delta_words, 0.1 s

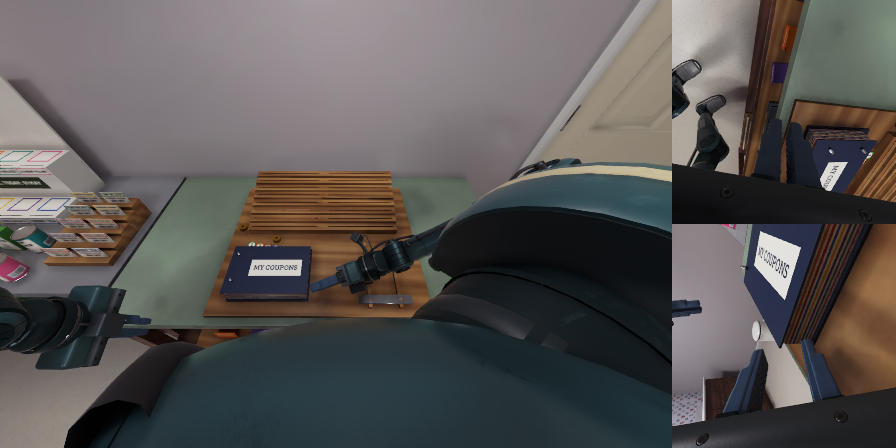R -43 539 263, -90 41 -16, 29 82 49, 34. L -374 457 141, 9 96 27, -1 -27 96, 7. Base. Head -35 49. Camera 611, 0 75 66, 100 0 0

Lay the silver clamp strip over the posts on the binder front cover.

R left 2 down 5 near 15 tipaway 7 ccw 4 tipright 5 L left 4 near 6 tipaway 0 open 1 B500500500
